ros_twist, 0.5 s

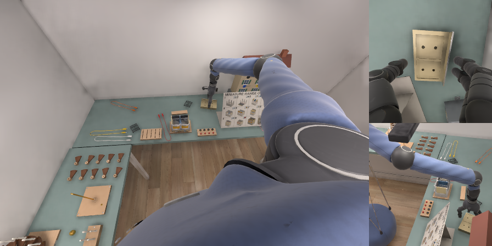R 818 -704 63, 0 0 -100, 78 -63 0, 110, tips 0 -67 176, 15 65 178, -15 66 178. Base. Camera 123 -47 935, 53 -29 -80, -49 -87 0

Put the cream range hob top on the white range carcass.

twist: {linear: {x: 0.002, y: -0.001, z: -0.067}, angular: {x: 0.01, y: 0.01, z: 0.00}}
gripper: {position: 0.101}
thumb: {thumb_x: 0.000, thumb_y: 0.011, thumb_z: 0.000}
index: {index_x: 0.000, index_y: -0.010, index_z: 0.000}
middle: {middle_x: 0.000, middle_y: -0.010, middle_z: 0.000}
cmd_vel: {linear: {x: 0.000, y: 0.000}, angular: {z: 0.000}}
